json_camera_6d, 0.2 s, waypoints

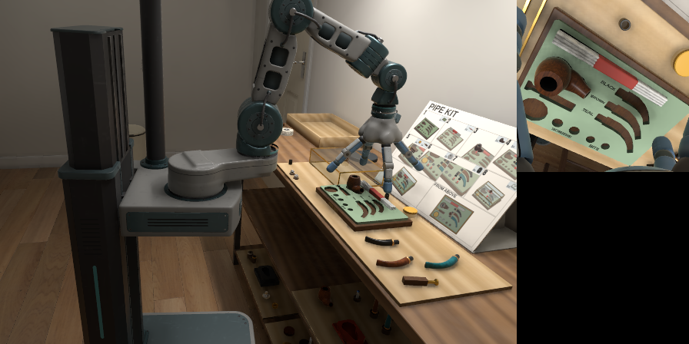R 318 2 1065, -1 92 39, 8 39 -92, 160, tips 0 -93 158, 124 0 138, 0 93 157, -124 0 138. Base. Camera 474, 6 -93 -37
{"arm": {"position": [0.318, 0.002, 1.065], "rotation": [0.997, -0.018, 0.081, 0.081, 0.387, -0.918], "gripper": 0.160, "thumb": [0.000, -0.093, 0.158], "index": [0.124, 0.000, 0.138], "middle": [0.000, 0.093, 0.157], "ring": [-0.124, 0.000, 0.138]}, "base": [0.000, 0.000, 0.000]}

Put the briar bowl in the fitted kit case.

{"arm": {"position": [0.329, 0.021, 1.061], "rotation": [0.967, -0.097, 0.234, 0.254, 0.377, -0.891], "gripper": 0.160, "thumb": [0.000, -0.093, 0.158], "index": [0.124, 0.000, 0.138], "middle": [0.000, 0.094, 0.158], "ring": [-0.124, 0.000, 0.138]}, "base": [0.000, 0.000, 0.000]}
